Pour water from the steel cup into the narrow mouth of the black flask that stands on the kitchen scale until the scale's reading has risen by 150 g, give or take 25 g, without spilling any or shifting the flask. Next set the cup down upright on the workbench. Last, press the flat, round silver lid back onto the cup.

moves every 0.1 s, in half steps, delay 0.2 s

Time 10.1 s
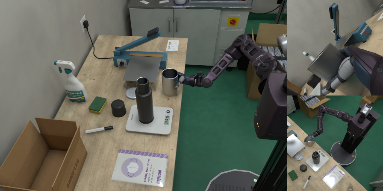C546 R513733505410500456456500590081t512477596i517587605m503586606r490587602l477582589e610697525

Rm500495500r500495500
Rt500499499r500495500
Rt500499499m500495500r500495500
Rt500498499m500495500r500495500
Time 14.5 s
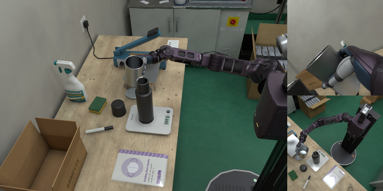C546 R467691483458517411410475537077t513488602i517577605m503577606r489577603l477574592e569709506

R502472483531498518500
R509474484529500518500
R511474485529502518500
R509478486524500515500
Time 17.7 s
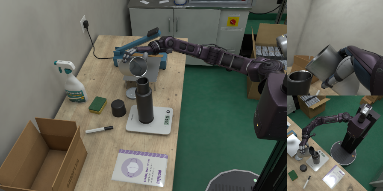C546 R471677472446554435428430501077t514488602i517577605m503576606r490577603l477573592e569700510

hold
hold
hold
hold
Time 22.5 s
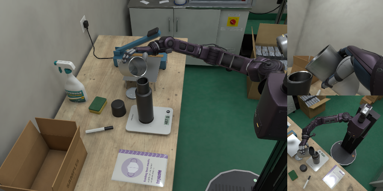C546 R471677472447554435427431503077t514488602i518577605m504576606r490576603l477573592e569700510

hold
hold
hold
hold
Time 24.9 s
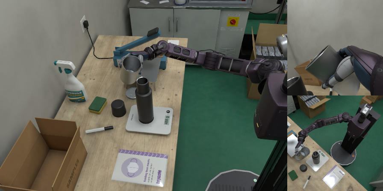C546 R466689482460528413411466530077t513488602i518577605m504577606r490577603l478574592e568707506

R566522538484506491500
R581522541488508494500
R589524541489508496500e600508543
R589524541489508496500e602502536
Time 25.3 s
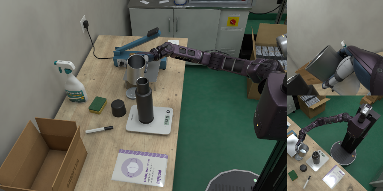C546 R476694490458520412410478538077t513488602i518577605m504577606r490577603l477574592e583711514

R590524543488508494500e601500529
R589524541490508494500
R589522541491508496500
R587522540491508496500
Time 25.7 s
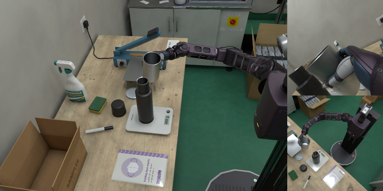C546 R495699500452514413413485546077t513488602i518577605m504577606r490577603l477574592e605710521

R583528539491508496500t497533502
R571534535491506498500e565536479
R554546529493504497500e543550472
R534560523e524550472
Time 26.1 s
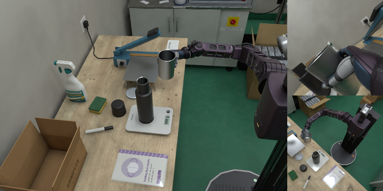C546 R513705509446510416416492553076t513488602i518577605m504577606r490577603l477574592e623713520

R516570515498502498500
R504574509
R499572506
R499564504
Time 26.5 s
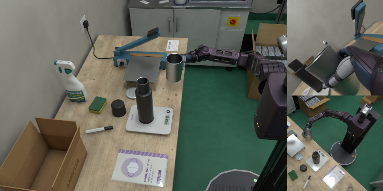C546 R520721515444508417417495555076t513488602i518577605m504577606r490577603l477574592e625724514

R498548500
R500532500
R500516500
R500508498
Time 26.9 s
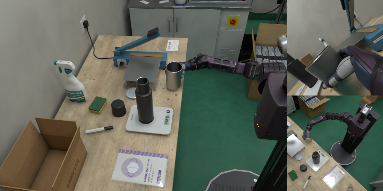C546 R519731516445507417417495555076t513488602i518577605m504577606r490577603l477574592e623730509

hold
hold
R502500498t498525503i500483500m500484498r500494500l500499500
Rt499508502i500494501m500494500r500498500
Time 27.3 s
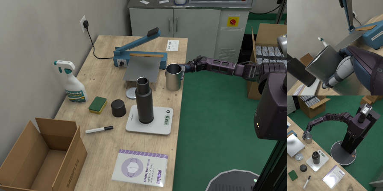C546 R519733516445508417417495555077t513488602i518577605m504577606r490577603l477574592e622731509

Rt500499499i500501500m500501500r500501500l500501500
Rt499497498i500503500m500503500r500503500
Rt499495497i500504500m500505500r500504500l500503499
Rt499488493i500521492m500518495r500517496l499521488
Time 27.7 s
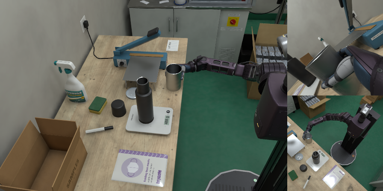C546 R520733516445508417417495555080t514486602i518579605m503578606r490578603l477575592e622731509

Rt500490494i500520492
Rt498497498i500513494m500514494r500513495
Rt500504502r500507497
R502496500t501504502i500499500r500504498
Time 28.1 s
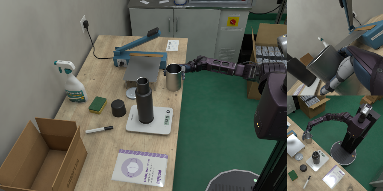C546 R520733516445508417417495555081t513475595i518599599m503595602r489594600l476593582e622731509

R502490502t501502501l500501499
R505476503t500501501
R507462505
R509446504e515466521
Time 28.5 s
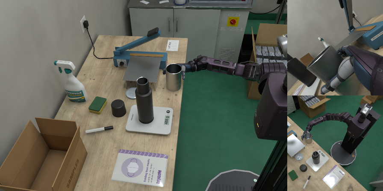C546 R520732516445508417417495555081t513480598i518599598m503599600r489599597l476596579e623730510

R509432504e514456528
R503424503504498499500e509452529
R494426501508496498500e501448531
R483438496514496497500e489446531
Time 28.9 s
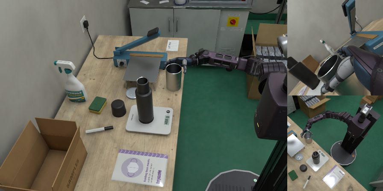C546 R522719518445508417417495555081t513480599i518599598m503599600r489599597l476597579e626721515

R471454490518496496500e477448528
R458470487525494494500
R451482484531492493500
R449490483535492490500
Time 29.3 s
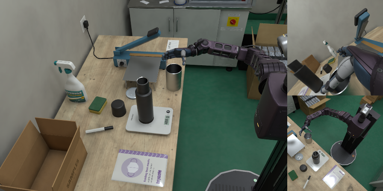C546 R517708517448519417415491551081t513480599i518599598m503599600r489599597l476597579e621709522

R447492481535492490500
R445492482535492492500
R444494480537492492500
R446494479537492490500
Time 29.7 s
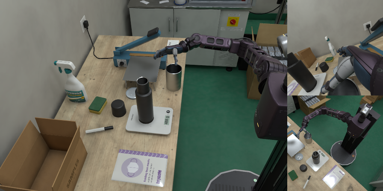C546 R506706514456543421411484542081t513480599i518599598m503599600r489599597l476597579e609702524

R448494479535492490500
R450498478535492492500
R454504479537492492500
R459508483537492492500
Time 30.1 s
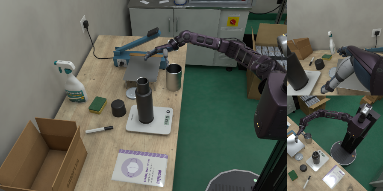C546 R495706510464565433407481531081t513480599i518599598m503599600r489599597l476597579e594701522

R464510484535492492500
R465514483535492490500
R467518483535492490500
R467518483535492492500
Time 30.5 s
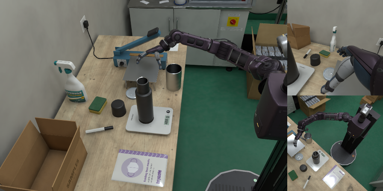C546 R486709507473583451404480519081t513480599i518599598m503599600r489599597l476597579e582699518

R467518483537492492500
R470518484537492492500
R470518484535492492500
R469518482535492492500
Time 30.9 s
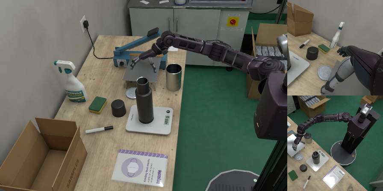C546 R479714505482595474402483508081t513480599i518599598m503599600r489599597l476597579e572697513

R467520483535492492500
R467522483535492490500
R470522484535492490500
R474526485531492493500
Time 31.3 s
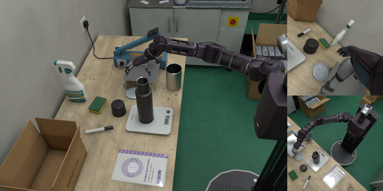C546 R472719502489599498401489498081t513480599i518599598m503599600r489599597l476597579e563695506

R479534488527492494500t500501500r500499501l500499501
R482544494521494495500t500506502i500498501m500498501
R487554499514496497500t500501500i500499501m500499501
R495562503t500507502i500497501m500498500
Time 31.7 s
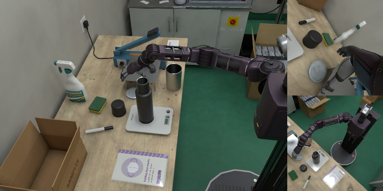C546 R466726501494598520401496490081t513481599i518599598m503599600r489599597l476596579e557695500

R499568504502500502500t500514504i500493503m500496501
R499560506t500498499i500500501m500500501
R501548504i500502499m500501500
R500532502
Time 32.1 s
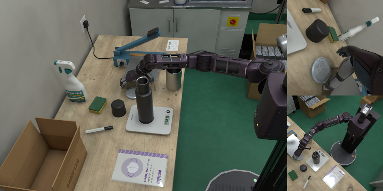C546 R465740502495597524401498489081t513491602i518593601m503596601r489598598l476596580e556701497

R500518500i500501499
R502508498
Rt500499500
hold
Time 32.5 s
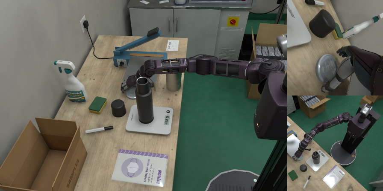C546 R464746503495597524401497489081t513482599i518597599m503597601r489598598l476596580e556703496

hold
hold
hold
hold
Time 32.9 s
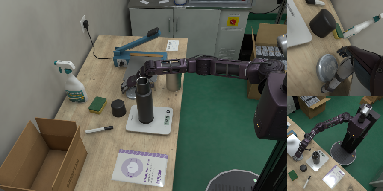C546 R464746503495597524401497489081t513481599i518597599m503597601r489598598l476596580e556703496

hold
R500502500
R500508500
R500516498
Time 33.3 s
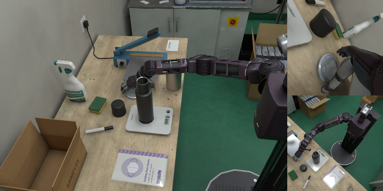C546 R464747503495597524401497489081t513481599i518597599m503597601r489598598l476596580e556703496

R502520498502500498500
R502518500
R500512498500500500500
R502506498
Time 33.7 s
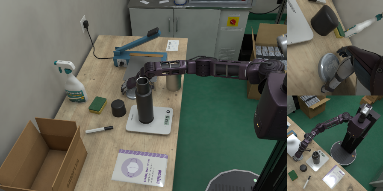C546 R464750503496597524401498490081t513481599i518597599m503597601r489598598l476596580e555705494

hold
hold
Rt500504502i500495503m500495503r500493504l500495504
Rt500512506i500490506m500489505r500487504l500490507
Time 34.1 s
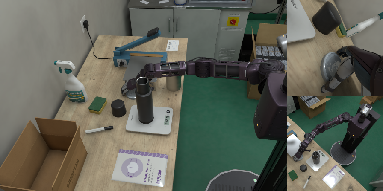C546 R464752503496597524401498490081t513481599i518597599m503597601r489598598l476596580e555705494

Rt500511505i500489505m500489504r500486503l500490507
Rt500509504i500488503m500489502r500490501l500495503
Rt501505502i500498501m500501500r500498500l500497502
Rt501514504i500496502m500500501
